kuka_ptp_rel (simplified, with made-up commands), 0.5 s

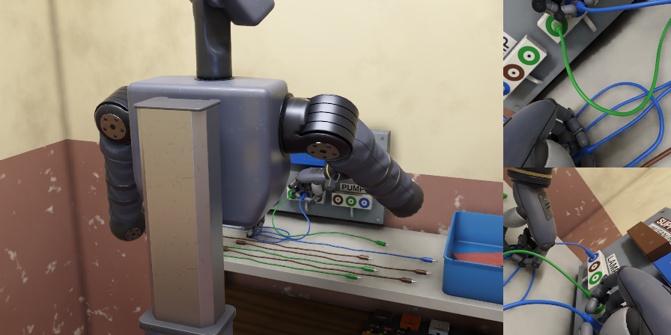R joints 46 25 -52 74 93 -48 -69, 610 -28 87, 27 32 -91, 10 93 35, 5, tips 17 33 106, 18 60 108, 6 45 63, -10 43 56, -22 42 51. L joints 16 17 -44 103 -5 -76 42, 502 87 -4, 4 8 -100, -100 6 -4, 2, tips 17 -34 107, 19 -57 108, 7 -43 74, -10 -40 67, -21 -39 60. Torso joints 760. Base. Camera -971 -456 673, 90 34 -28, 35 -94 -2

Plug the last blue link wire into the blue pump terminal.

R: PTP_REL {A1 0.37, A2 1.16, A3 -1.75, A4 1.62, A5 1.17, A6 0.20, A7 -1.22}
R: GRIP(6.8)
R: SET_thumb({thumb_x 1.0, thumb_y 1.1, thumb_z -0.1})
R: SET_middle({middle_x 0.0, middle_y -0.6, middle_z 9.4})
R: SET_ring({ring_x 0.2, ring_y -2.1, ring_z 5.0})
R: SET_little({little_x 0.6, little_y -2.2, little_z 5.2})
L: PTP_REL {A1 -0.03, A2 0.04, A3 0.02, A4 -0.05, A5 0.02, A6 0.10, A7 0.01}
L: GRIP(0.0)
L: SET_thumb({thumb_x 3.7, thumb_y -22.7, thumb_z -14.7})
L: SET_index({index_x 4.8, index_y 18.6, index_z -15.4})
L: SET_middle({middle_x 0.1, middle_y 0.3, middle_z -4.2})
L: SET_ring({ring_x 0.1, ring_y 0.2, ring_z -5.3})
L: SET_little({little_x 1.2, little_y -1.6, little_z -4.4})
